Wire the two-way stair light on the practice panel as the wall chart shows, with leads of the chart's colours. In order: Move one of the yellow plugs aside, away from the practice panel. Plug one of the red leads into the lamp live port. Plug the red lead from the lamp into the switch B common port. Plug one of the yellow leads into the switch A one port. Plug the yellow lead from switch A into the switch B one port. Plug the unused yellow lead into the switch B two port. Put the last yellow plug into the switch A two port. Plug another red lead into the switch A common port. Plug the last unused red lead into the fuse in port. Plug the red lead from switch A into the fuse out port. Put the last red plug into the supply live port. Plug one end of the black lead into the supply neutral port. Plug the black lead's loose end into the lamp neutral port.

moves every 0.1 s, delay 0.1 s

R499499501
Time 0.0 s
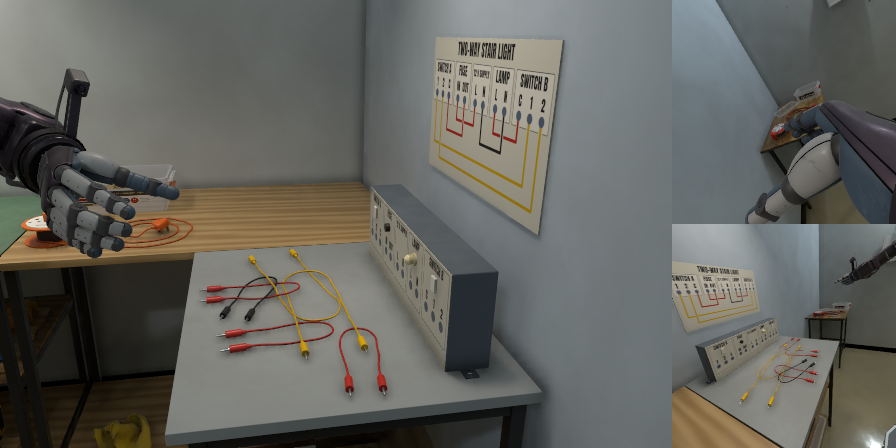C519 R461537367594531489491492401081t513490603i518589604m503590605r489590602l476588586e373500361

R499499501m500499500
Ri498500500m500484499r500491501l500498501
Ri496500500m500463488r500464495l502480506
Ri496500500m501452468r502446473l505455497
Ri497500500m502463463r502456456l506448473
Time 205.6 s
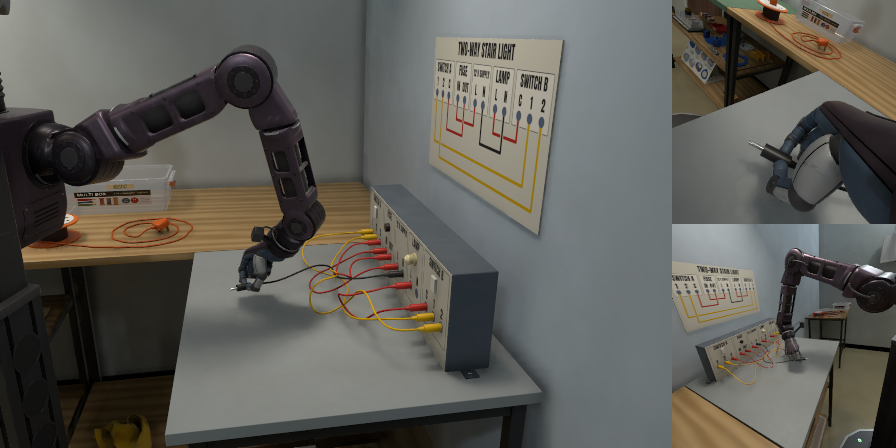C519 R458620497469593480446500584002t515528590i516547592m505538553r492534549l482533543e466518480

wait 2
R500497500
R500493500r499501499l500501500
R501489500500498500500
R503486499499494499500
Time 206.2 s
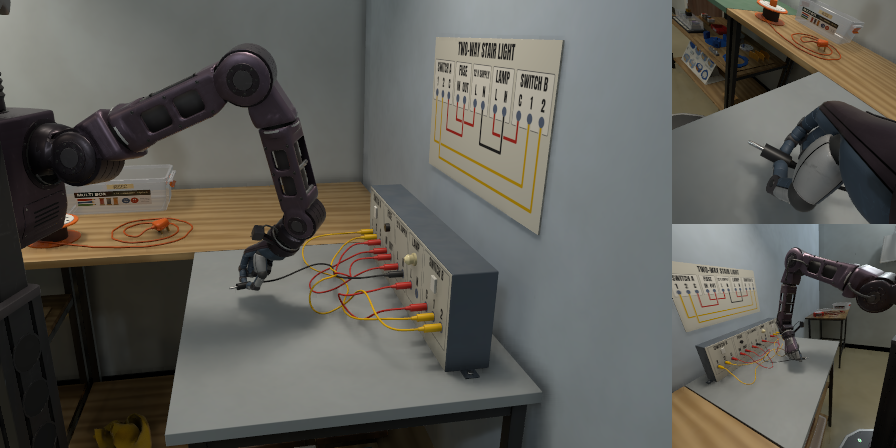C519 R459619497469593480446500584002t515528590i516547592m505538553r492534548l482534543e465517480

R508483497499489499500
R512480496499484499500e495490515
R516479495499479498500
R519481493498474497500
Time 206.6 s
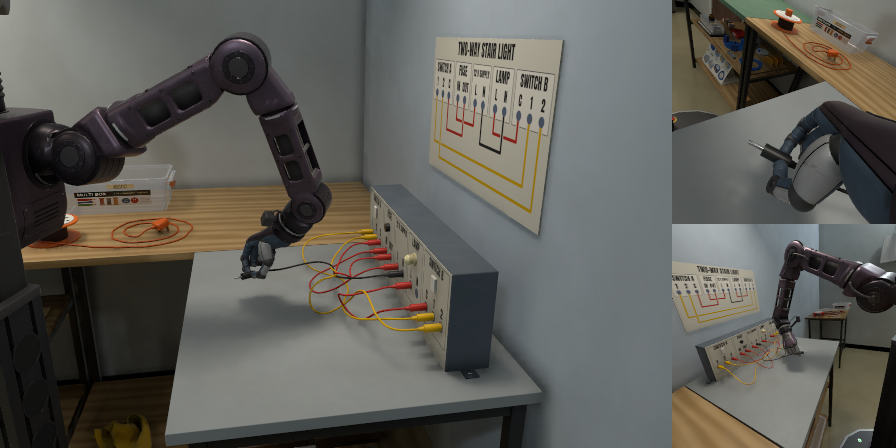C519 R462612495473593475435501576002t515528590i516547592m505538553r491535548l482535543e463513484

R522484492498471497500
R523486491498469497500
R524488490499467496500
R524490490499467496500
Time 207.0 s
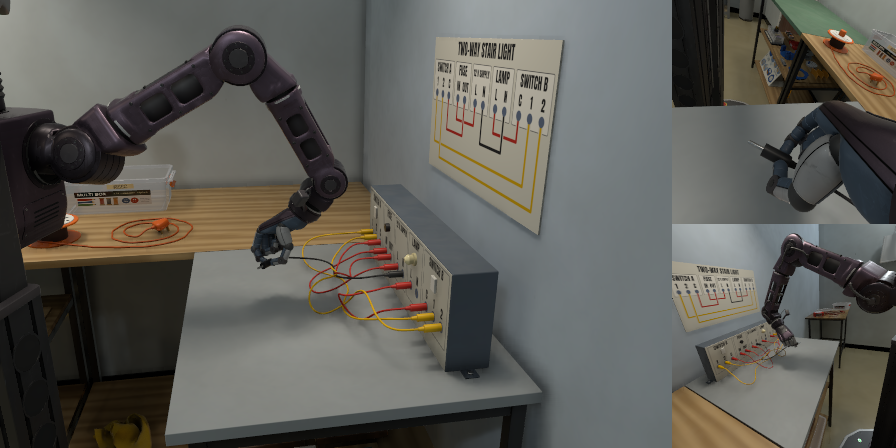C519 R472605492489593466410506544002t515528590i516547592m505538553r491535548l482535543e461510490

R524493490499467496500
R524494490500467496500
R525495489501467496500
R524496489501468496500
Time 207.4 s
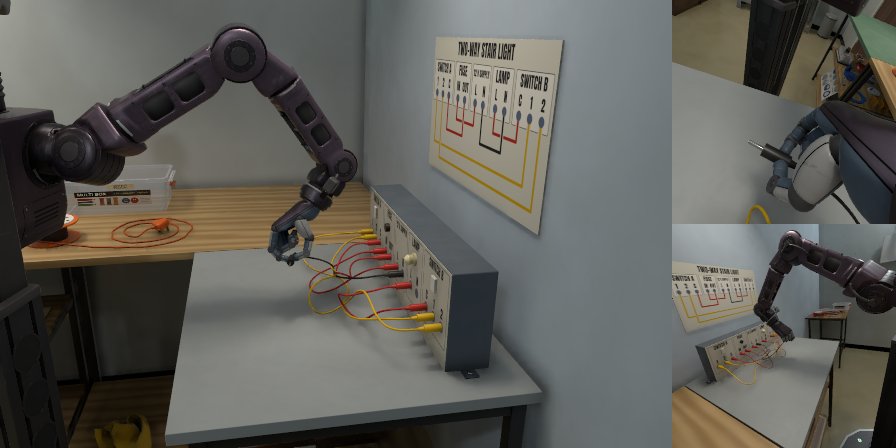C519 R483602488511593465401511498002t515528590i516547592m505538553r491535548l482535543e460509493

R524497489502468496500
R524498489502467496500
R525499489502467497500
R525500489502467497500e498497497
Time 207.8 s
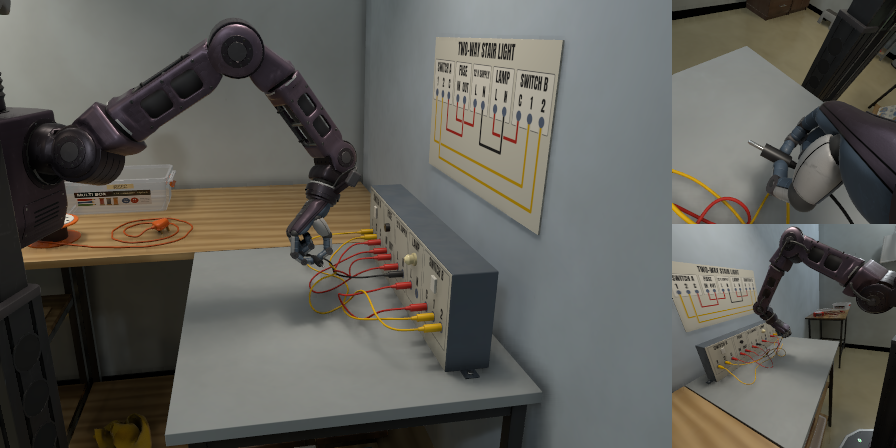C519 R494601483530593478413517454002t515528590i516547592m505538553r491535548l482535543e459507493

R525502488503467497500e499498495
R525504488503468497500
R525506489503468498500
R524508489503469499500
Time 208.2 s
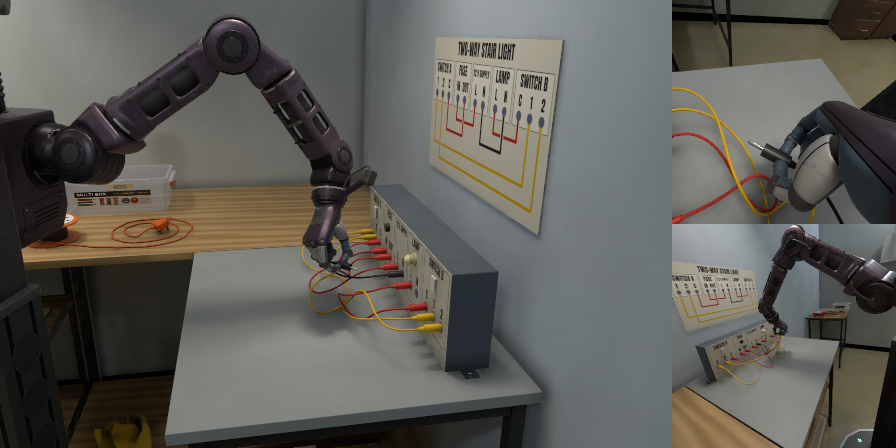C519 R506602480539592498444522420002t515528590i516547592m505538553r491535548l482535543e459506490

R524510491504471499500
R523512492504472499500
R521514495503476499500
R520514497502479499500
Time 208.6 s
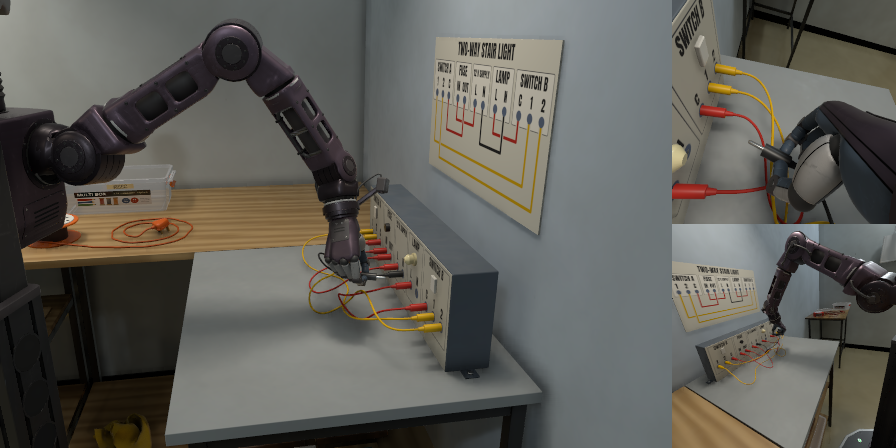C519 R517607476535591521487527405002t515528590i515547592m505538553r491535548l482535543e462510482

R518514499502483500500
R515512500502487500500
R511510501501490500500
R508508502501492499500
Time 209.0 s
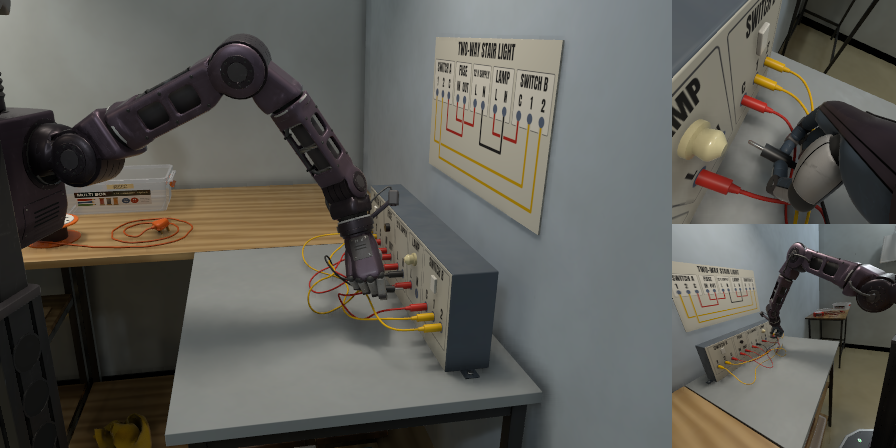C519 R523612476529591531507530405002t515528590i515547592m505538553r491535548l482535543e464515478

R505506502501495499500
R503503501
R501501500500499500500
R499500500
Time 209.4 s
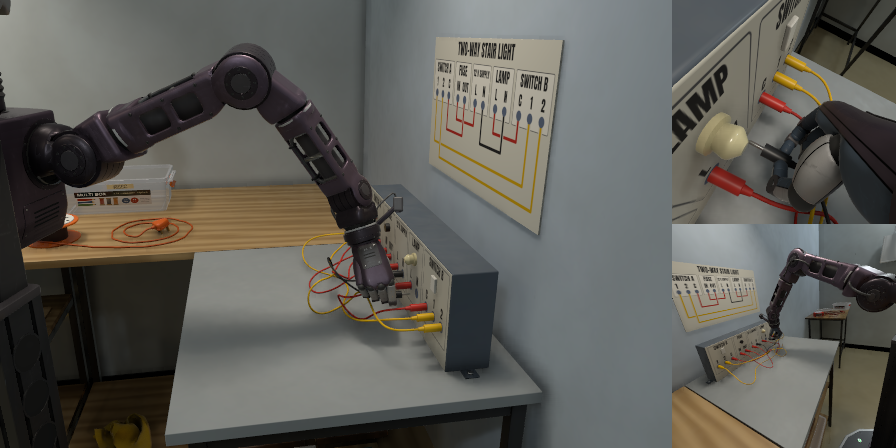C519 R526615477527590534515531406002t515528590i515547592m505538553r491535548l482535543e466518477

hold
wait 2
R500499501
R502499501
R504499502500499500500
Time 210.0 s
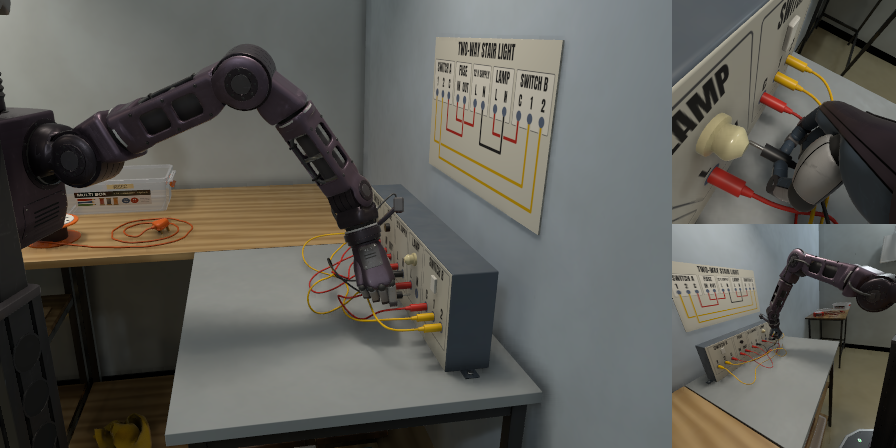C519 R527615477527590534515531406002t515528590i515547592m505538553r491535548l482535543e466518477

R505499502
R506499502
R506499502
R504500502
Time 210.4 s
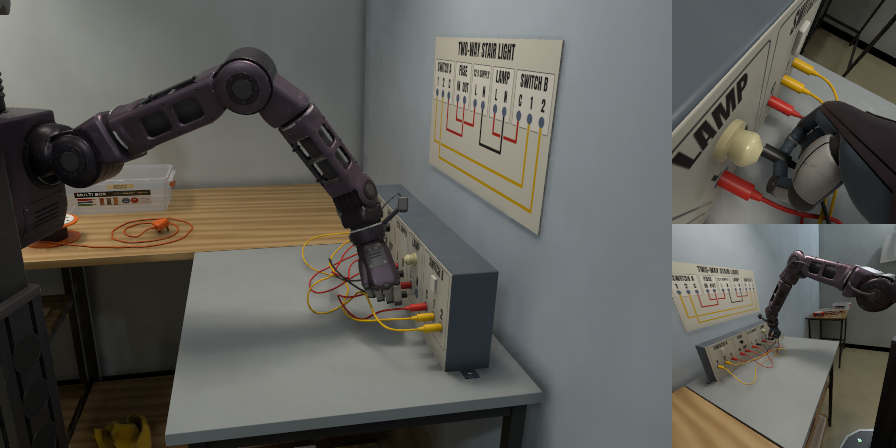C519 R529615477526590534516531406002t515528590i515547592m505538553r491535548l482535543e466520476

R502500501
hold
R500499501
hold
